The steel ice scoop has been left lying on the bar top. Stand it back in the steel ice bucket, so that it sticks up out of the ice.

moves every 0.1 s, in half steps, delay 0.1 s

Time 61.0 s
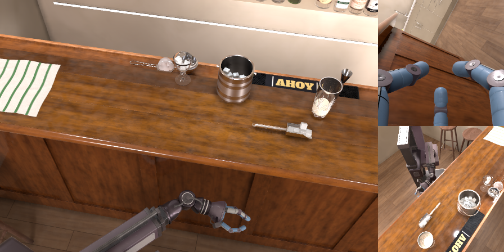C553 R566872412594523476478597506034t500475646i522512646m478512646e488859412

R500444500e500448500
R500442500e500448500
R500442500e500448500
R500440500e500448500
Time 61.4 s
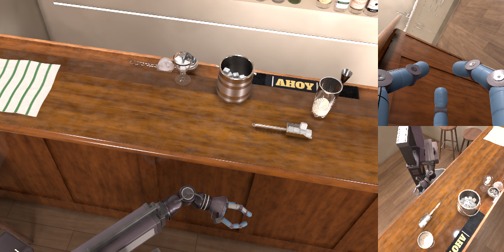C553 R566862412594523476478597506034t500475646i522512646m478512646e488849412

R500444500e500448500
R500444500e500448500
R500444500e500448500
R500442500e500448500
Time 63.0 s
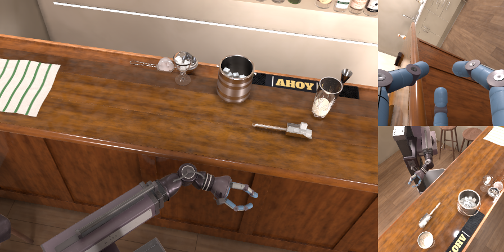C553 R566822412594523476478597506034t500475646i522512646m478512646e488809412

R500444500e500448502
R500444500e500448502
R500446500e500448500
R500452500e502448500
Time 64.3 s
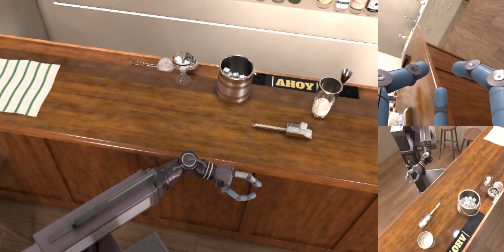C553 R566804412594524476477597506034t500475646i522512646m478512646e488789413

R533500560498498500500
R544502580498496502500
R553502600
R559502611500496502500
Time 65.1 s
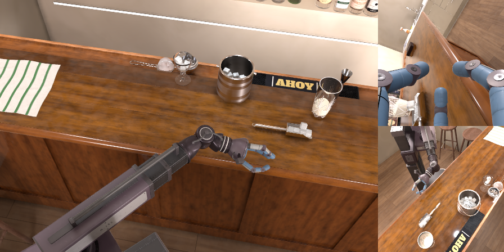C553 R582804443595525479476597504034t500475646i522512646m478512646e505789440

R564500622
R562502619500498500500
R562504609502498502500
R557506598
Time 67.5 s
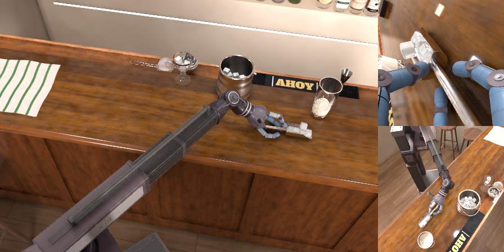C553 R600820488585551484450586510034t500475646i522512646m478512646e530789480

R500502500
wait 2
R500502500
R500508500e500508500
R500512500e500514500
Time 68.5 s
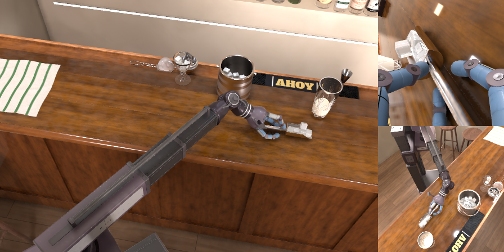C553 R600822488585551484450586509033t500475646i522510646m478510646e531790480

Ri500504501m500504501
hold
Ri500505501m500505501
R504498501500500498500
R506494501501500496500i501506501m500506501
R506494503
R505496505
R501502504
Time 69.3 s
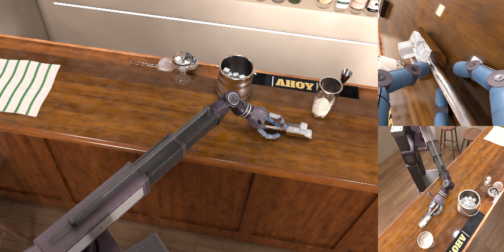C553 R600821488585550484451587510035t500475646i522514647m479514647e531790480

R497506504499500504500
Rm498502500
hold
hold
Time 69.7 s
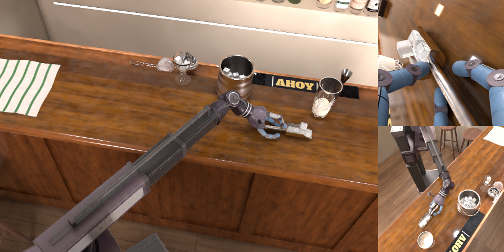C553 R600821488585551484450586509034t500475646i522512647m479512646e531790480

R498506502502500502500t500502500i498502500m500502501
R495508503t500505500i495499500m503499501
R495510503501500504500i495499500m503499501
Rt500505500i495500500m504500500
R498506502t500505500i495501500m506501500
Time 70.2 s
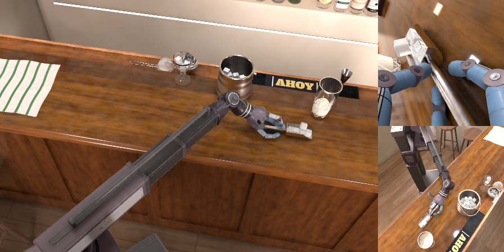C553 R599822488584552484449586510026t500479646i520507646m480507646e531791480

Rt500505500i495502500m506502500
Rt500499500i495502501m506502501
Rt500498500i495502501m505501501
Ri495501501m505501501
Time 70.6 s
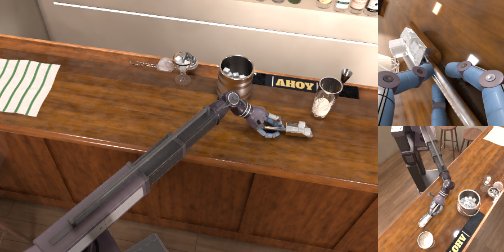C553 R599823489584552485449585510019t500481647i516505646m485505646e530791480

Ri494501500m506500500
Ri494500500m506500500
Ri494500500m506499500
Ri495499500m501501500
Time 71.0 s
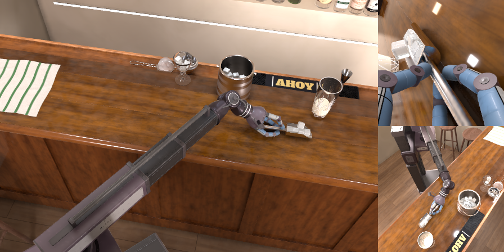C553 R599823489584552484449585510013t500478647i510504647m490504647e530791480

Rt500502499i498501499m503500499
Rt500511495i489495493m513494492
Rt500520490i479489484m523488483
Rt500525487i473485477m529484476
R502498500m527484477
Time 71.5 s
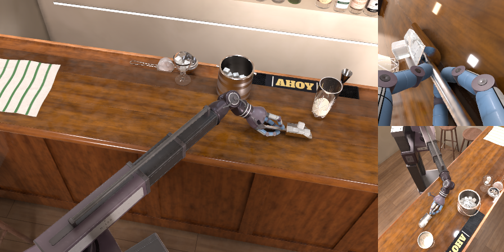C553 R599823489584552484449585510008t500480646i508504646m492504646e531791480

R508486499499500494500t500522489i475484479
R517470497496500485500
R525450494496500475500i475483479
R529436495495500467500
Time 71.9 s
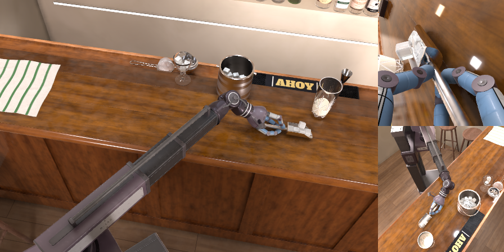C553 R601821488586548484453588509006t500482645i507505645m493505646e531791480

R525428494493500465500
R521432495493500465500
R515442496493500470500
R511454498496500477500m525482478
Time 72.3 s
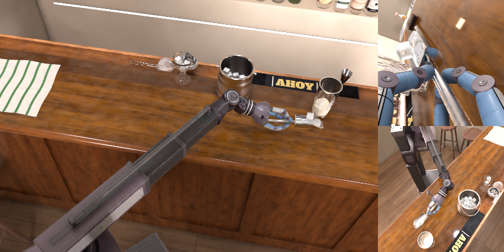C553 R606808487594529483471596506006t500482645i506505645m493505646e531790480

R506466499497500483500
R504478501498500489500
R500488500499500494500
Ri476482478
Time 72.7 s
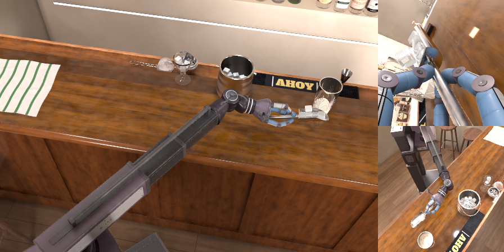C553 R608801487597518482483598503006t500482645i506505645m493505646e531790480

hold
R500498500
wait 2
R500494500
R500484500e500488500
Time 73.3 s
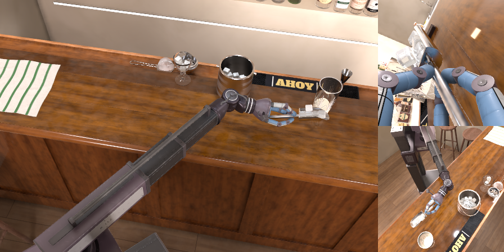C553 R608801487597517482484599504006t500482646i507505645m493505646e531790480

R500472500m525481478e500474500
R500460500e500462500
R498450500e500454500
R498440500e498450500
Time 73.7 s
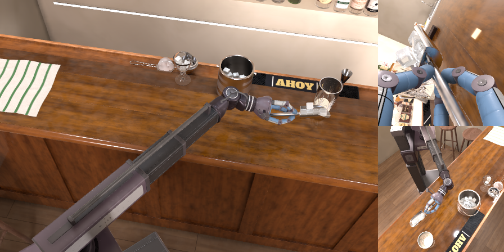C553 R608796487597517482484599504006t500482646i507504645m493504646e531786480

R498434500e498448500
R500436500e500448500
R500438500e500448500
R500440500e500448500
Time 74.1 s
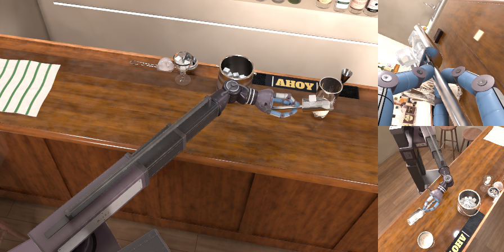C553 R608787487597515482485599503006t500482646i507504645m493504646e531776480

R500442500e500448500
R500442500e500448500
R500440500e500448500
R500440500e500448500
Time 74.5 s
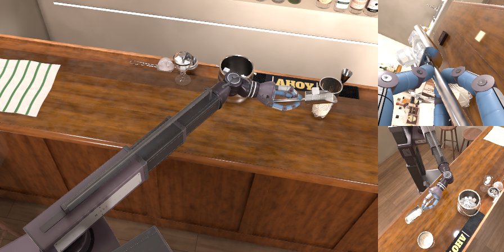C553 R608776487597515482485599503006t500482646i507504645m493504646e531766480

R498442500e500448500
R498440500e500448500
R498442500e500448500
R500442500e500448500
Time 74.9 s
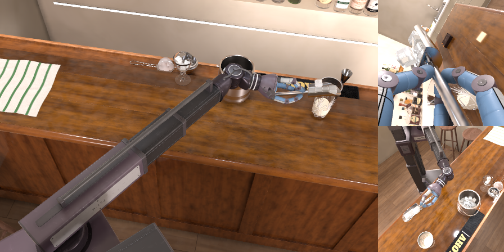C553 R608765487597515482485599503006t500482646i507504645m493504646e531756480

R500442500t500522488i477482479m524481478e500448500
R500442500e500448500
R500442500e500448500
R500444500e500448500
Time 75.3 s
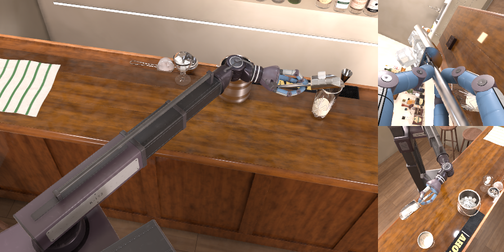C553 R608756487597515482485599503006t500482646i507504645m493504646e531746480

R500450500e500448500
R500460500e500454500
R498474500e500470500
R498488500
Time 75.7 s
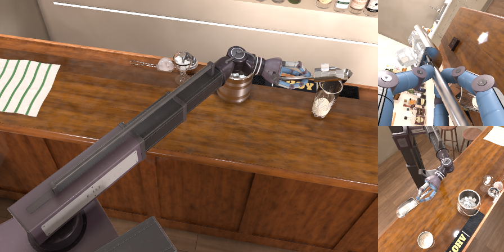C553 R608747487597516482484599503006t500482646i507504645m493504646e531737480

hold
R500498500
hold
hold
R493502507502500500500
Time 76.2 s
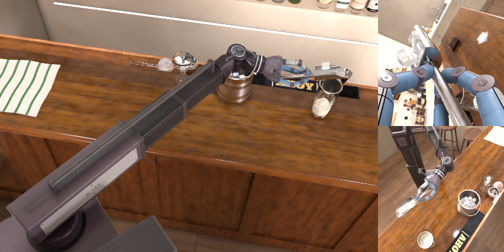C553 R608745487597517482484599504006t500482646i507504645m493504646e531735480

R481508515506502503500
R465516531511502506500
R451520543517504507500
R435524554519504509500
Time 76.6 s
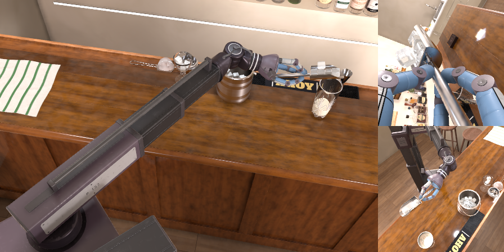C553 R603747491596520482481598508006t500482646i507504645m493504646e528735483

R423524565519504509500t500521489i477481479m523480478
R409520573515504508500
R400514579511502506500
R393508584
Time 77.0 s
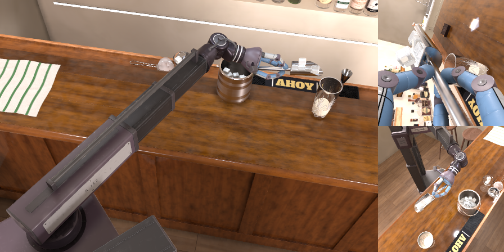C553 R589752503595527482476595520006t500482646i507504645m493504646e518735492

R387502585504500501500
R383500589
R381500588
R383500589
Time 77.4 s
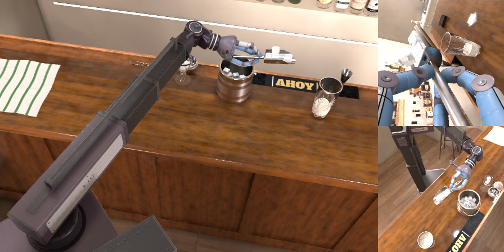C553 R567753519594528483476594522006t500482646i507504645m493504646e500735506

R385500587
R389502584500500502500
R394504578
R404510572501500506500
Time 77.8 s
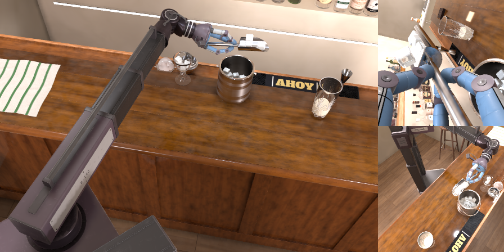C553 R546753535594529483475594522006t500482646i507504645m493504646e481735521

R413514565501500508500
R426516555501500508500
R438516547501500508500
R454514533501500506500
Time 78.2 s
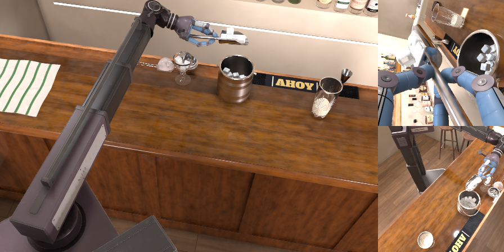C553 R530756547593533483471593523006t500482646i507504645m493504646e467735532

R470510522501500506500
R486506510
hold
hold
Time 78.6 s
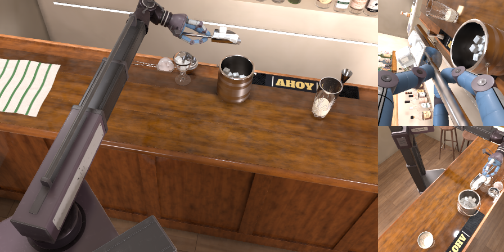C553 R525758551591536483468592523006t500482646i507504645m493504646e462735537

hold
R498512502503500507500
R498528502504500515500
R493546503504500525500
R491558505505500531500
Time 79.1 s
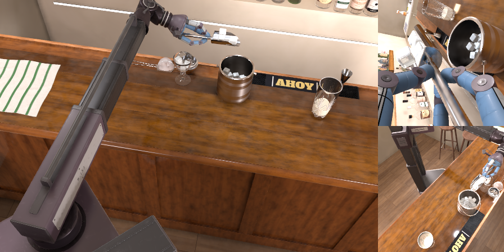C553 R524760551590540483464590524006t500482646i507504645m493504646e463735537

R491564505507500535500
R495562503510502536500
R507544505519510523500
R517522509531522509500
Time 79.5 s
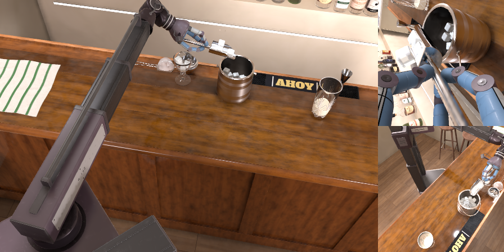C553 R523772552579559485446579528006t500482646i507504645m493504646e467735537

R528504515543536495500
R534496518554546488500t500521489i478481480m523480479
R540492518563554484500
R544492517570558481500
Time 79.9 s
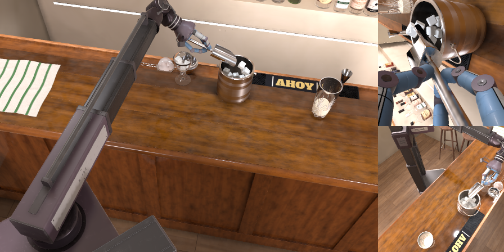C553 R526774554575564486450570552007t500482646i507504645m493504646e473735539

R546490513576562480500
R547490510580564478500
R544490503582566479500
R541492496586566479500
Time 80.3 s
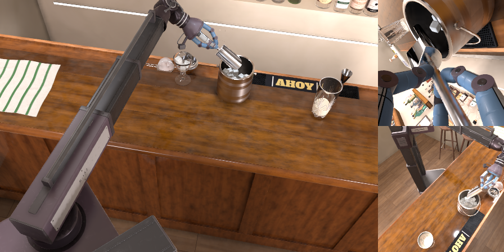C553 R534773557577562486485540590007t500481646i507504645m493504646e480735542

R536492490588568480500
R531492485588566480500
R524494477586566479500
R517494472584562481500
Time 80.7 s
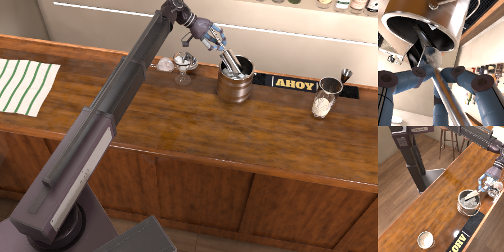C553 R543771556579559485533479592007t500481646i507503645m493503646e485735541

R509496471580560482500
R503496470576556484500m522480479
R498498471569550485500
R494498473563544488500
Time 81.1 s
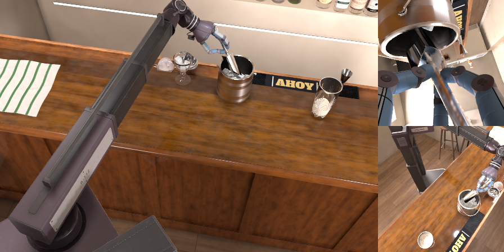C553 R545771550580558485557435550007t500481646i507503645m493503646e487735537

R494498477552536490500
R495500481542530492500
R502508486524518500500
R511518492513508508500
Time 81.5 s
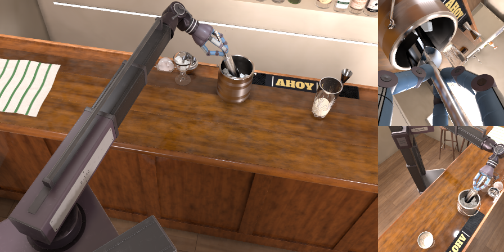C553 R544771546580558485559421513007t500481646i507503645m493503646e486735532

R517522495504502513500
R515518496502500512500
R509512497501500508500
hold
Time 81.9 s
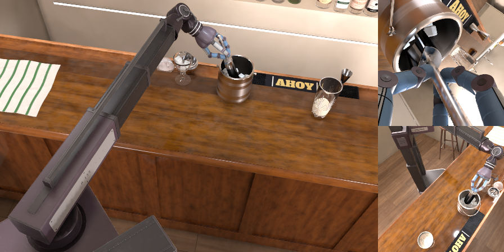C553 R547774544576563486564423502007t500481646i507503645m493503646e490735530

R500500500
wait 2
R500500500
R502504500501500504500
R504508499501500506500
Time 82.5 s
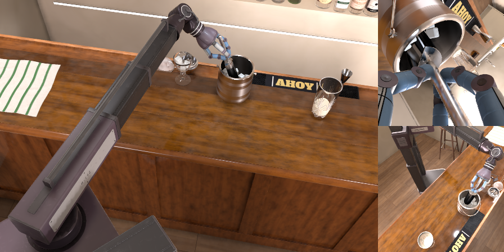C553 R547775544575565486566425502007t500481646i507503645m493503646e491735530

R506510499501500506500
R506510499501500506500
R506510499501500506500
R506508499501500506500
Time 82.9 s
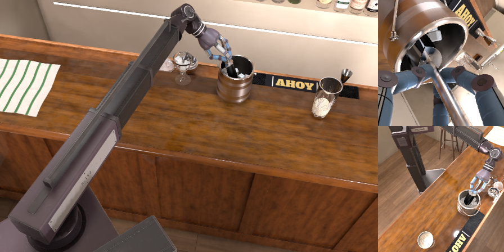C553 R548777544572568486569427502007t500481646i507503645m493503646e493735530

R508508499501500506500
R508508499501500506500
R506510499503500509500
R507510497i479482481m521480480
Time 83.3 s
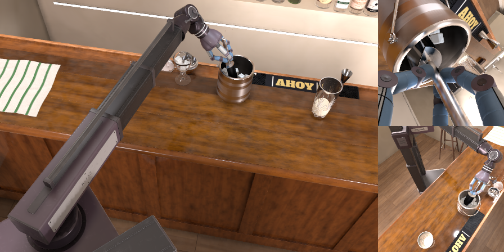C553 R550779544569571487571430501007t500481646i507503645m493503646e496735530

R509510497501500506500
R509510497501500506500
R509508497501500508500
R511508498503500509500
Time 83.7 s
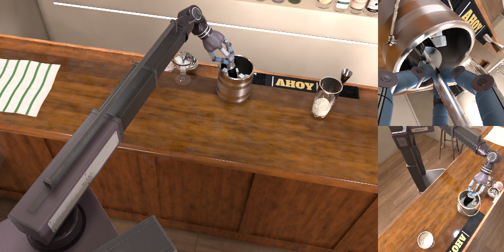C553 R551780544566574487574433501007t500481646i507503645m493503646e499735529

R511508498
R510510500501500506500
R508510499501500506500
R508510499503500509500
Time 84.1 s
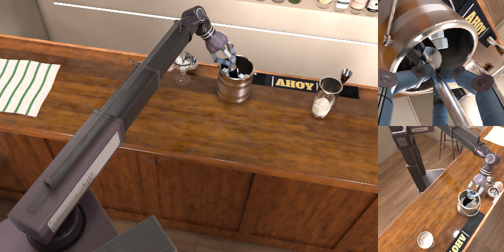C553 R553782543564576488577436500007t500481646i507503645m493503646e502735529

R508508499
R506504499
hold
hold
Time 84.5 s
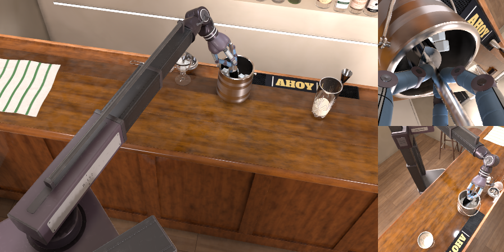C553 R554783543561578488579439499007t500481646i507503645m493503646e505735528

hold
Rt500514494i486489490m514489489
Rt500502499i498498498m502498498
Rt500499500i501500500m499500500
Rt500499500i501500500m499500500
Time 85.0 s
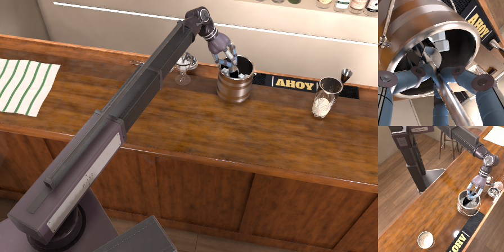C553 R554783543561578489579439499009t500480646i508504646m492504646e505735528

Rt500498500i501500500m498500500
Rt500498499i502501499m498500499
Rt500492500i510506500m490505500
R500500500t500486500i517511500m484510500
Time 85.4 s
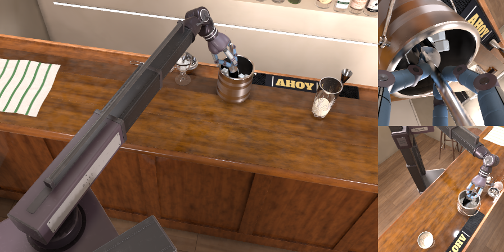C553 R554783543561578489579439499014t500477646i510505646m490504646e505735528

Rt500483501i519512501m481512501
Rt500486500i516510500m483511500
Ri510506500m489507500
Rt500490500
